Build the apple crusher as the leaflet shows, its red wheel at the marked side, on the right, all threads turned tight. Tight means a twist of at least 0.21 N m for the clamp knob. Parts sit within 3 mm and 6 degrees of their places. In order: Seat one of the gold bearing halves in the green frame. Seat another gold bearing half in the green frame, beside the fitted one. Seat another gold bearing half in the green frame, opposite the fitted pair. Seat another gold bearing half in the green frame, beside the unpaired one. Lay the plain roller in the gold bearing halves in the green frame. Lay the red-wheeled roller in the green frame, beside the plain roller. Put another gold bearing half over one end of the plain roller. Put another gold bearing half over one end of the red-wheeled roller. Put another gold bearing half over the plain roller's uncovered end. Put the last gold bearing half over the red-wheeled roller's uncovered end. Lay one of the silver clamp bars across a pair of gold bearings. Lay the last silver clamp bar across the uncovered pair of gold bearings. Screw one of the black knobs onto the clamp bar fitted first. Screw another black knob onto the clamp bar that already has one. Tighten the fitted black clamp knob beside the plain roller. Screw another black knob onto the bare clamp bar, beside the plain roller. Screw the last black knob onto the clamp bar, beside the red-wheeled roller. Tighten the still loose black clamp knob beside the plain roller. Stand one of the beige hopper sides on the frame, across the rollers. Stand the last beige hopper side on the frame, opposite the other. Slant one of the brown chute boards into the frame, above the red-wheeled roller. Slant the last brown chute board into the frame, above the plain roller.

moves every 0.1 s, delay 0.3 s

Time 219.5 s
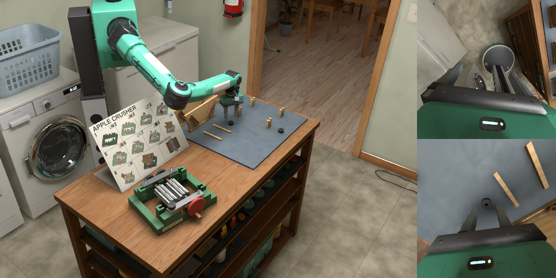C536 R529775678501600499407500462044e467704610 L443683824500600500521500402110e394656898

hold
R499507499e501499504 Le500496501
R500514498500500501500
R500517499
R499515500
R499508500
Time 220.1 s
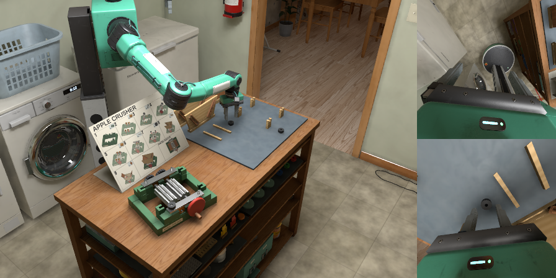C536 R529777678500600499407500462044e467704611 L443683824500600500522500402110e394654899

R499502499
hold
R499499500500500499474
hold
hold
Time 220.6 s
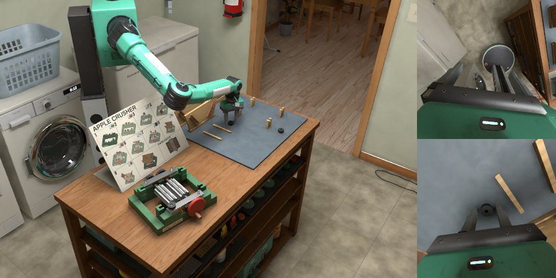C536 R529783678499600499407499462044e467706612 L443683824500600500522500402110e394655899

hold
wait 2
R499489498500499500500
R498480495500497500500
R496477487500492500500
R492481476500485500500
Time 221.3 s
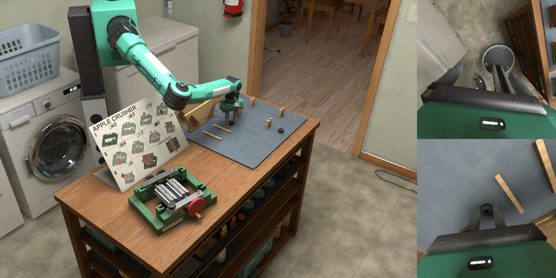C536 R529782678500600499407500462029e467706612 L443683824500600500521500402110e394655899

R489485462500477500500
R487488450500470500500
R485489443500465500500
R484489440500463500500
R483489440500462501500
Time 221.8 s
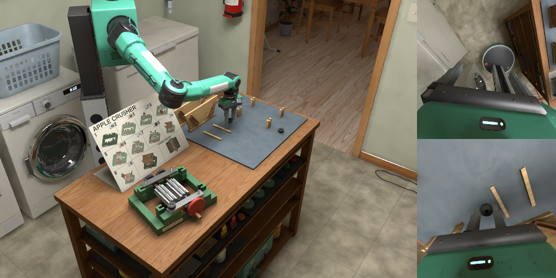C536 R526773665501600499421500439029e459696601 L443683824500600500521500402110e394655899

R483488439500462501500
R484488438500462500500
R484489439500462500500
R483489440500462500500
R483488440500462500500
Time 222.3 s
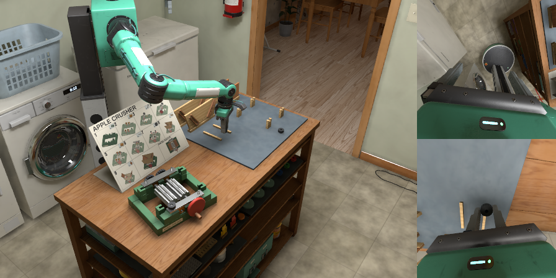C536 R518767634500600499476499403029e441680587 L443683824500600500522500402110e394655899

R484488438500462500500
R484488439500462500500
R484488439500461500500
R484488440500461500500
R483489440500462500500
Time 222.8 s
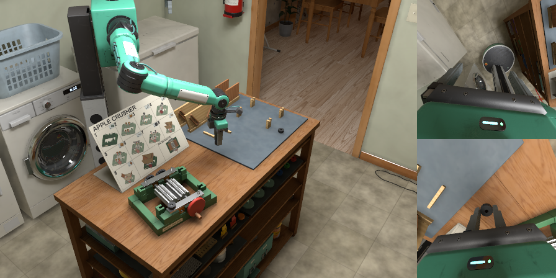C536 R509762601500600499543499410029e426666582 L443683824500600500521500402110e394655899

R483488439499462500500e486491498
R483488439500461500500
R484488440500461500500
R483489439499462500500
R484488441499463500500
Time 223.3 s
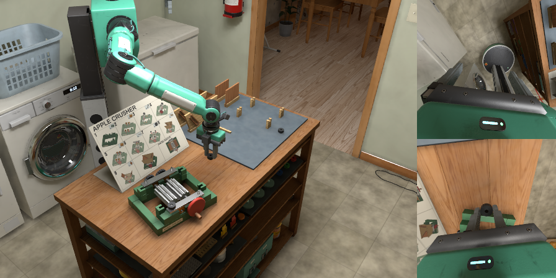C536 R501756569500600500591500458029e418659581 L443683824500600500521500402110e394654899

R485489446500465500500
R487492455500470500500
R490500465499478500500
R493508477499485500500
R496514488499491500500
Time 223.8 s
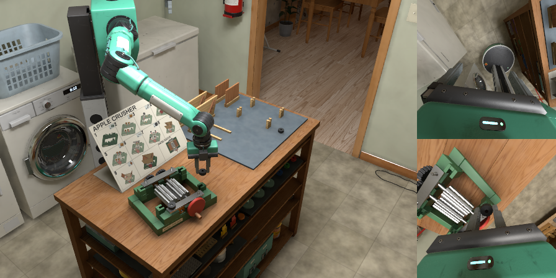C536 R493751539500600501597500522029e418660581 L443683824500600500521500402110e394655899

R498515496
R499510500
hold
R498499501500500500500
hold
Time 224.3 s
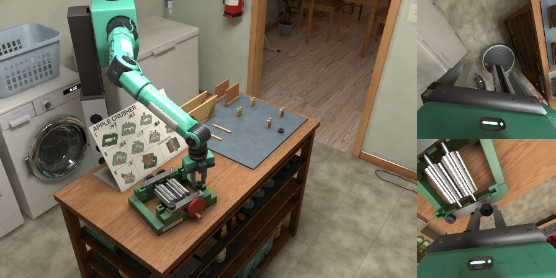C536 R491757530500600500591500541029e422664581 L443683824500600500521500402110e394655899

hold
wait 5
R499497501
hold
hold
R498499502
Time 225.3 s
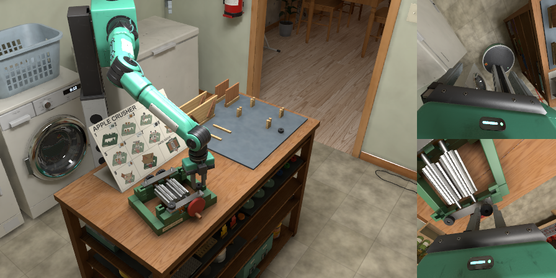C536 R491757530500600500591501541029e422664581 L443683824500600500521500402110e394655899

hold
hold
R499498500
hold
hold
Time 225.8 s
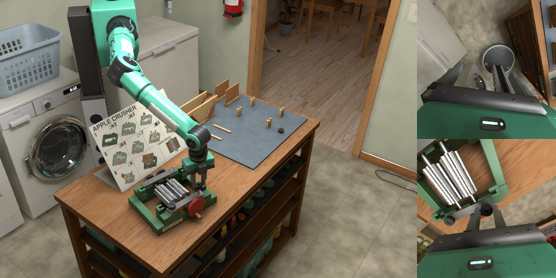C536 R491757531500600500591501541029e422664581 L443683824500600500521500402110e394655899

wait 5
R498499500
R498501500
R498502500
R498503501
R499503501
R499504501
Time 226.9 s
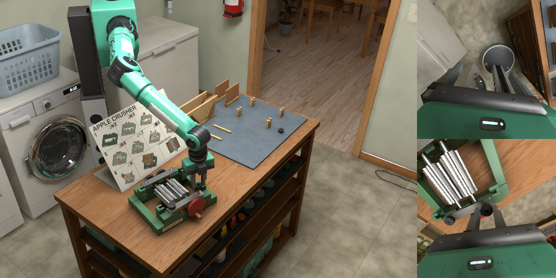C536 R490758530500600500591500541029e422664581 L443683824500600500521500402110e394655899

R499504500
R499503500
R499503501
R498503501
R498503501
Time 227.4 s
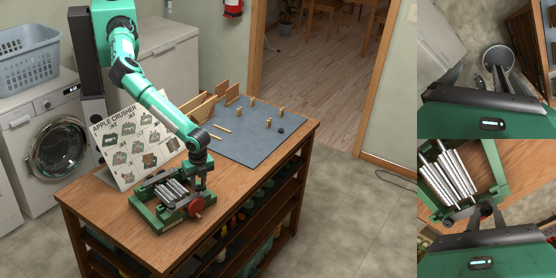C536 R490760530500600500591500541029e423665581 L443683824500600500521500402110e394655899

R498503501
R499503501
hold
R499500501500499500500
hold
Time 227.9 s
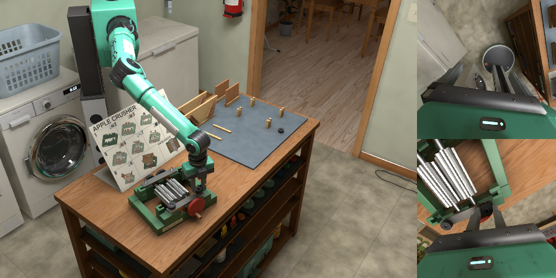C536 R490763530500600500591500541029e424666581 L443683824500600500521500402110e394655899

hold
R499500501500523500500
R499500501500546500500
R498500501500557500500
R498500501500558500500
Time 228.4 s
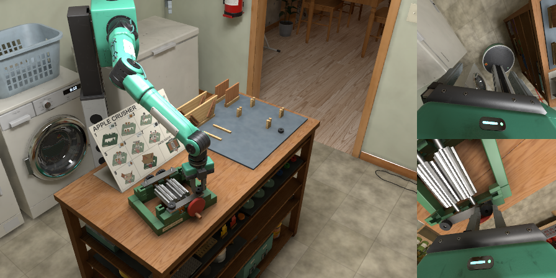C536 R490763530500600500592500539029e424666581 L443683824500600500521500402110e394655899

R498500501500558500500
R498500501500558500500
R498500501500558500500
R498500501500557500500
R498500501500557500500
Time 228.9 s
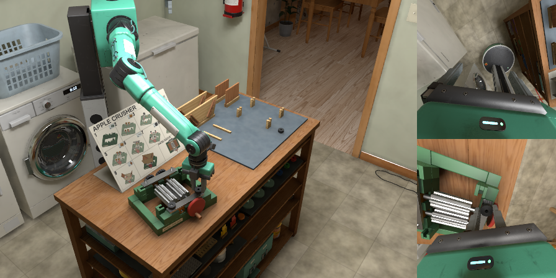C536 R491763530500600500582500443029e425666581 L443683824500600500522500402110e394655899

R498500501500558501500
R498500501500558501500
R497500501500558500500
R497500501500558500500
R497500501500557501500
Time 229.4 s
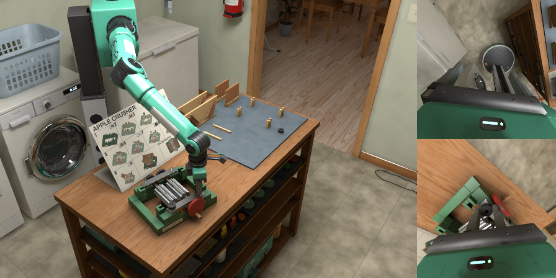C536 R491763530500600500493500400029e425666582 L443683824500600500521500402110e394655899

R498500502500558501500
R498500502500558500500e499505500 Le501499500
R498500502500558500500
R498500502501559500500
R498501502501559500500
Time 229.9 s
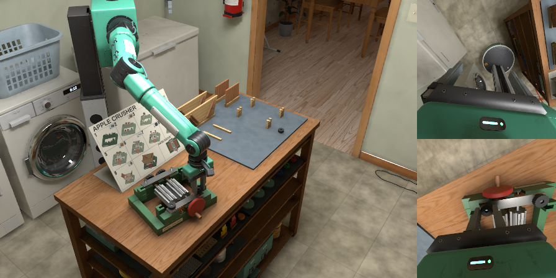C536 R491763530500600499411500455029e425666581 L443683824500600500521500402110e394654899

R498501502501558500500
R498500502500557500500
R499501501501558500500
R499501501501558500500
R499501501500558500500
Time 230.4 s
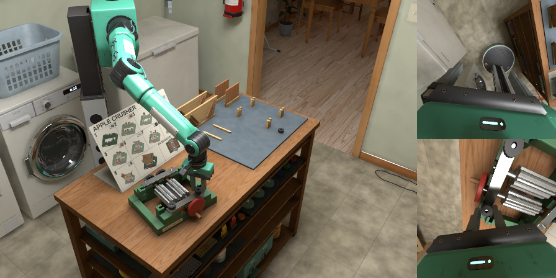C536 R490763530501600499416501554029e424666581 L443683824500600500521500402110e394654899

R499501501500558501500
R499501501501554500510
R499501501501535500509
hold
R499498500500502500500
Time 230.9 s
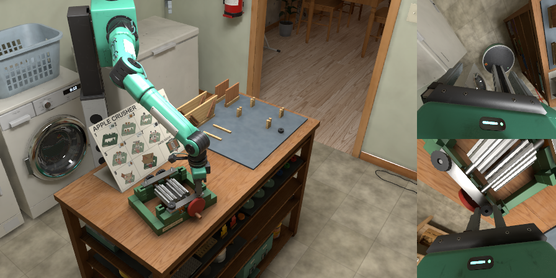C536 R490763530500600500503500600029e425666582 L443683824500600500521500402110e394654899

hold
hold
hold
hold
hold
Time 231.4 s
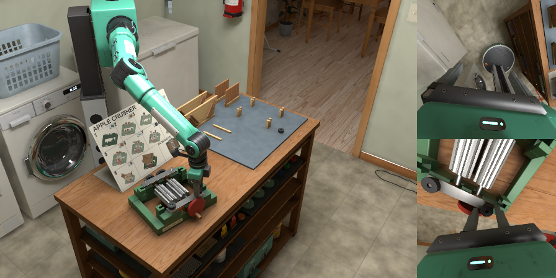C536 R490763530500600500524500597038e425666582 L443683824500600500522500402110e394654899

R499499501500476500500
R499498501500451500500
R499498501500440499500
R499498501500439499500
R499499501499439500500
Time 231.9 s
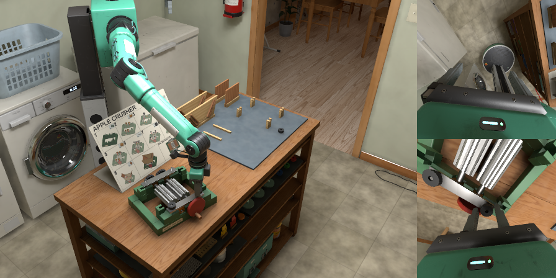C536 R490763530500600500491500600038e425666582 L443683824500600500521500402110e394654899

R499499501499438500500
R499499501500439500500
R498498501500439499500
R498498501500439499500
R498498500500440500500
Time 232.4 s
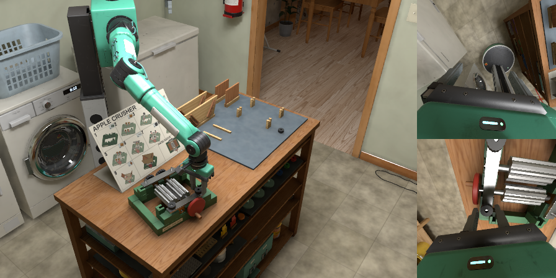C536 R491763530500600500407500537038e425666582 L443683824500600500521500402110e394654899

R499499501500439500500
R499499501500439499500
R499498501500439499500
R499498500499439499500
R499498501500439500500
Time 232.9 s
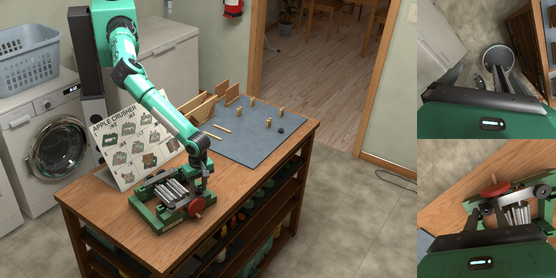C536 R491763530500600500425500433038e425666582 L443683824500600500521500402110e394654899

R499498501500439500500e499505500 Le501499500
R499499501500439499500
R500499501500438499500
R498499500500438500500
R499498501500438500500
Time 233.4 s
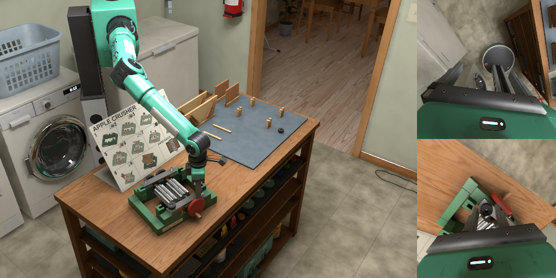C536 R491763530501600500525500403038e424666581 L443683824500600500521500402110e394654899

R499498501500439500500
R499498501500440499500
R499499501500440499500
R498499501500439500500
R499498501500439500500
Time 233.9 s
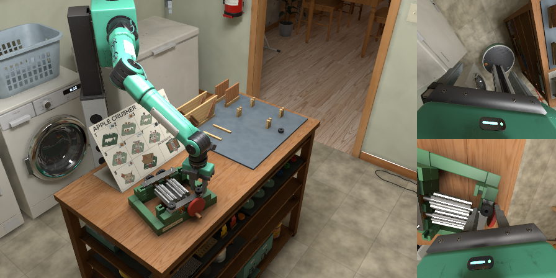C536 R491763530500600500598500479038e425666581 L443683824500600500521500402110e394654899

R499498501500443500479
R499498501500464500500
hold
R499499501500498499500
R499499501500504499500
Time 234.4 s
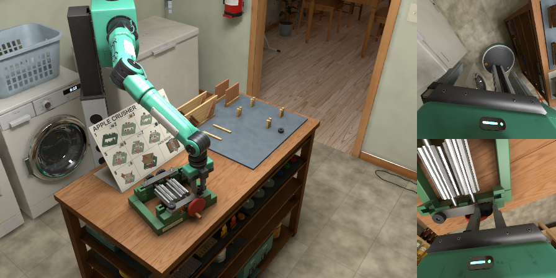C536 R490763530500600500573500569029e425666581 L443683824500600500521500402110e394654899

R499499501500524500500
R499499501500547500500
R499499501500559500500
R499499501500561500500
R499499501500560500500
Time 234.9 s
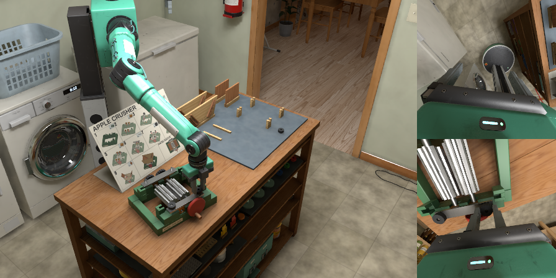C536 R490763530500600500590500543029e425666581 L443683824500600500521500402110e394654899

R499499501500561500500
R499499501500561500500
R499499501500561500500
R499499501501561500500
R499499501501561500500
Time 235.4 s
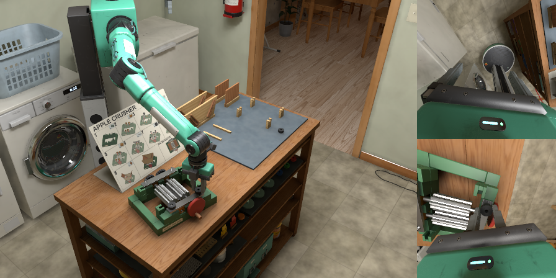C536 R491763530500600500579499439029e425666582 L443683824500600500521500402110e394654899

R499499501500561500500
R499499501500561500500e499504500 Le501499500
R499499501501560500500
R499499502501562500500
R499499502500561500500
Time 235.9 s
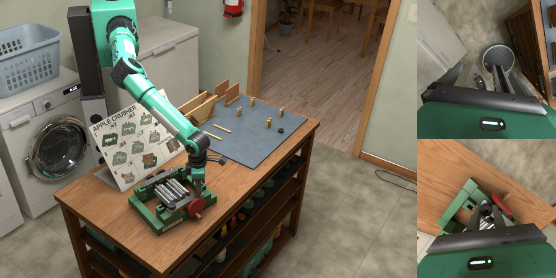C536 R491763530501600499482500402029e425666581 L443683824500600500521500402110e394654899

R499499502500561500500
R499499502501561500500
R499499502501561500500
R499499502500561500500
R499499502500561500500
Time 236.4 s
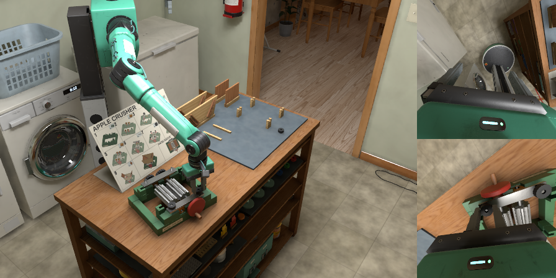C536 R491763530500600500404500473029e425666581 L443683824500600500521500402110e394654899

R499499502501560500500
R499499502501560500500
R499499502501561500500
R499499502500561500500
R499499502500561500500
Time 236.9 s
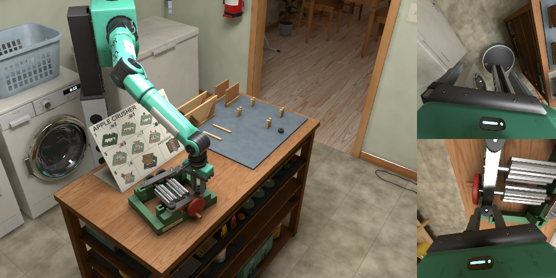C536 R490763530500600500432501573029e425666582 L443683824500600500521500402110e394654899

R499499502501557500510
R499499501501537500509
hold
hold
R499499501
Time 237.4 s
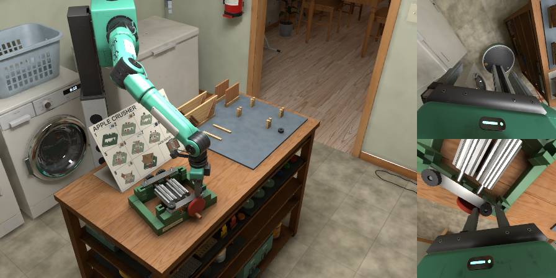C536 R491763530500600500522500597038e425666582 L443683824500600500522500402110e394654899

hold
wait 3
R498498501500476500500
R498498500500451500500
R499498500500440499500
R499499501500440499500
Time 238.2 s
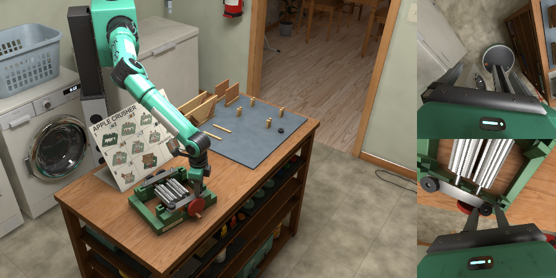C536 R491763530500600500521500598038e425666582 L443683824500600500521500402110e394654899

R499498501499439499500
R499498501499439500500
R498498500500438500500e499504499
R498499501500439500500
R499498500500439499500
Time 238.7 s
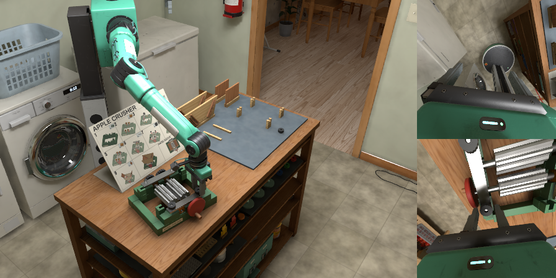C536 R491763530500600500424500565038e425665582 L443683824500600500521500402110e394654899

R499498500500439499500
R499499501500440499500
R499499501499439500500
R498498501499439500500
R498498501500438500500
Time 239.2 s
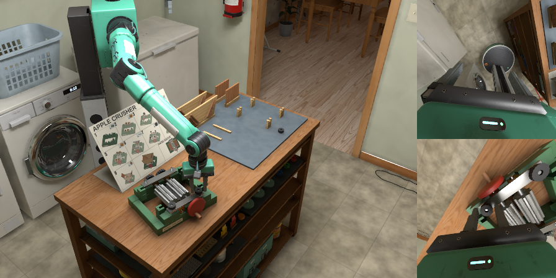C536 R491763530500600500408500461038e425666582 L443683824500600500521500402110e394654899

R498498500500439500500
R499499500500440499500
R499498501500439499500
R499498501500439500500
R499498501500439500500
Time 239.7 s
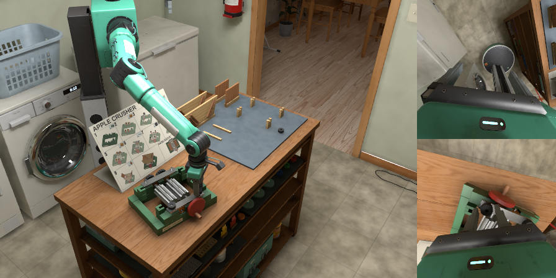C536 R490763530500600499493499400038e425666582 L443683824500600500521500402110e394654899

R499499501500439500500
R498499500500439500500
R498498500500439500500
R499498501500438500500
R499498501500439499500
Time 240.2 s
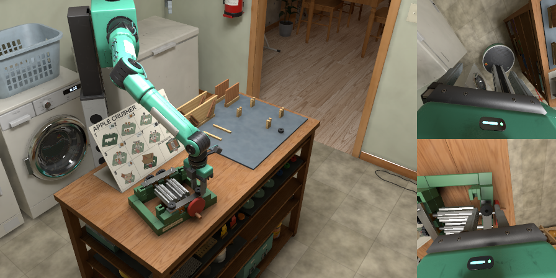C536 R490763530500600500585500448038e425666582 L443683824500600500521500402110e394654899

R499499501500439499500
R498498501500443500479
R499498501500463500500
R499498500500485500500
hold
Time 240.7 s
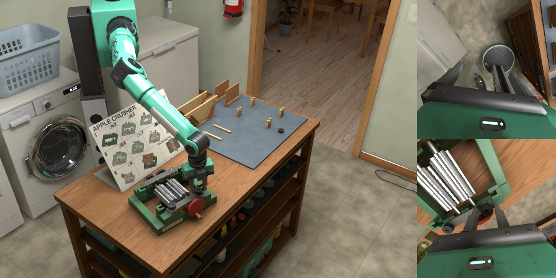C536 R490763530501600500585499552037e425666582 L443683824500600500521500402110e394654899

R499498500500504500500
R499499500500525500500
R499499500500547500500
R499499500500559500500e498503499 Le501500501
R498499500500561500500
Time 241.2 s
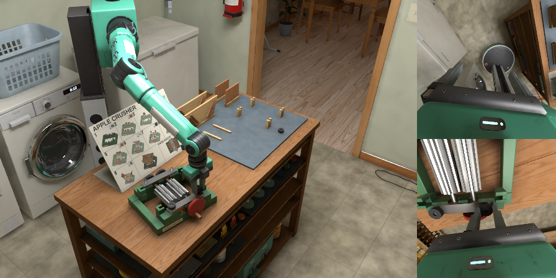C536 R490763530500600500575500566028e425666582 L443683824500600500521500402110e394654899

R498499500500565501500
R498499500500565501500
R498499500500561501500
R498499501500561501500
R498499501500561501500
